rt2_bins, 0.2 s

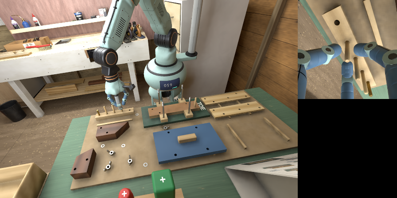R 346 -330 79, 0 0 -100, 57 -82 0, 22, tips 0 -18 146, 16 10 146, -17 9 146. Base. Camera 917 -214 522, -79 5 -61, 14 98 -11

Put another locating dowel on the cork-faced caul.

0 128 128 128 128 128 128 225 128 131 128 125 127 128 131 126 128 128 128 128
